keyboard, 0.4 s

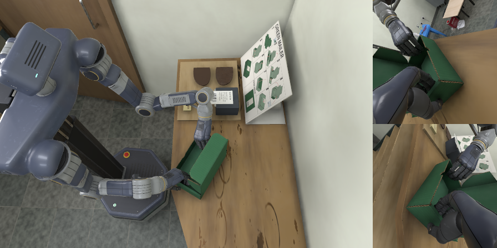R -112 1116 276, 36 91 -23, 53 0 85, 15, tips 16 32 123, 20 62 124, 4 63 124, -13 64 122, -28 65 109. L 10 1116 472, 36 91 -21, 52 -1 85, 15, tips 16 -33 123, 20 -62 124, 5 -63 124, -12 -64 122, -28 -64 109. Base. Camera 2022, -7 89 46, 100 8 0

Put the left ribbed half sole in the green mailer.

R> a9 r25 w6 z16 thumb 0 -6 1 index 0 7 1 middle 0 7 1 ring 0 5 0 little 0 5 0 L> a8 r22 w4 z17 thumb -1 7 1 index 1 -8 1 middle -1 -7 2 ring 0 -5 0 little 1 -7 0
